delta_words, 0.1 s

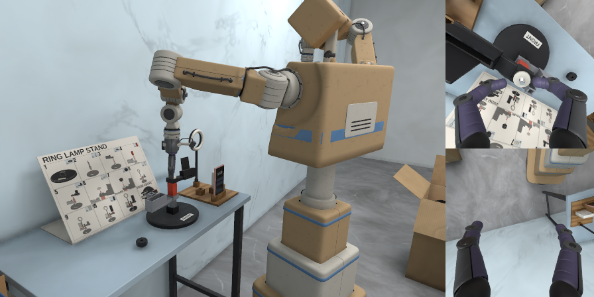R 401 106 1553, -1 100 0, -77 0 -64, 126, tips 0 -74 146, 0 74 147. L -178 393 1096, -1 100 0, 9 0 -100, 41, tips 0 29 131, 0 -28 131. Base. Camera 555, 1 25 97, 100 -3 0

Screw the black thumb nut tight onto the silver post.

R right 0 L right 1 up 10 away 1 open 1t500500500i500499500 B500500500
